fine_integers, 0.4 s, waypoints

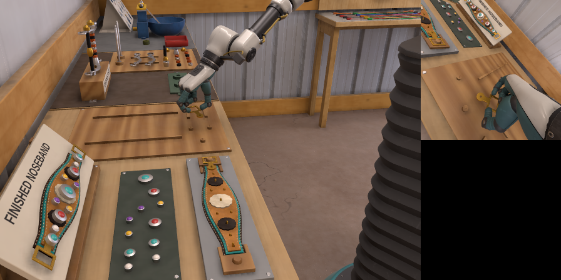R 346 -598 45, 3 -1 -100, 98 -20 4, 19, tips 17 23 107, 17 69 108, 6 45 63, -10 42 56, -22 42 51. Base. Camera 1049 199 498, -62 -64 -46, -72 69 0
34603,-59776,4544,24097,19675,304,1901,1674,2292,10676,1724,6919,10800,637,4466,6292,-1035,4192,5594,-2196,4194,5084,0,0,0

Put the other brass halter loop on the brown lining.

34881,-59874,4392,24117,19687,268,399,1669,2763,10541,1826,6224,10550,636,4489,6356,-1057,4214,5584,-2153,4195,5066,4487,-1143,1851
